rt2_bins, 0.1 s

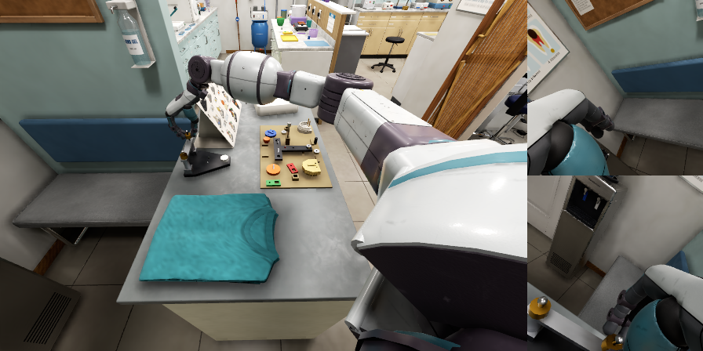R 852 -345 122, 0 -1 -100, 68 73 -1, 17, tips 21 36 153, 34 73 154, 9 74 154. L 721 175 467, 1 0 -100, -100 0 -1, 119, tips 22 14 152, 30 -130 154, 6 -130 154. Base. Head -47 45. Camera 169 -59 569, 48 -51 -71, -73 -68 0

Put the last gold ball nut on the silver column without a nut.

0 128 128 127 128 128 128 251 128 128 128 128 128 128 128 128 128 128 128 128 128 128 128 0 128 128 128 128 128 128 128 128 128 128 128 128 128 128
